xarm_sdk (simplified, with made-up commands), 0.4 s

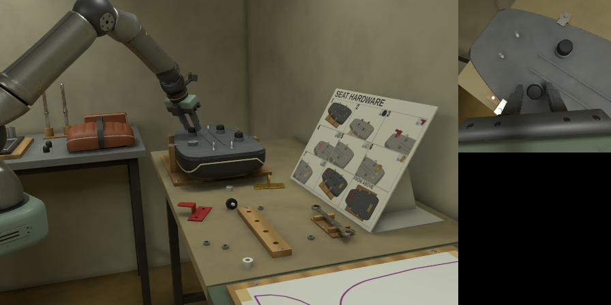R 735 79 132, 46 6 -89, 12 -99 -1, 39. Base. Camera -273 -1050 418, 70 67 -25, 68 -73 -4
arm.set_servo_cartesian([734.7, 79.2, 132.3, -179.6, -27.7, 6.8])
arm.set_gripper_position(302)
base.move(0.0, 0.0, 0.0)

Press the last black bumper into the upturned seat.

arm.set_servo_cartesian([727.8, 72.0, 146.1, -180.7, -27.2, 7.3])
base.move(-0.2, 0.2, 0.0)
